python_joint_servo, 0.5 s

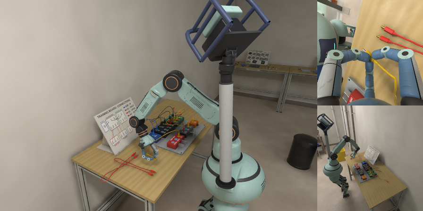R joints -15 39 101 15 67 16, 336 161 897, -57 12 -81, 80 -16 -59, 8, tips 0 -10 130, 12 5 132, -12 5 132. Torso joints 290. Base. Camera -208 976 1661, 49 -78 -39, -85 -53 0
arm.servo_j([-0.257, 0.688, 1.758, 0.255, 1.162, 0.287])
arm.gripper.move(0.008)
arm.move_thumb(0.000, -0.010, 0.130)
arm.move_index(0.012, 0.005, 0.132)
arm.move_middle(-0.012, 0.005, 0.132)
torso.move(0.290)
base.move(0.000, 0.000, 0.000)

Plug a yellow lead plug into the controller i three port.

arm.servo_j([-0.148, 0.631, 1.889, 0.218, 1.164, 0.196])
arm.gripper.move(0.000)
arm.move_thumb(0.000, -0.009, 0.129)
arm.move_index(0.005, 0.003, 0.127)
arm.move_middle(-0.005, 0.003, 0.128)
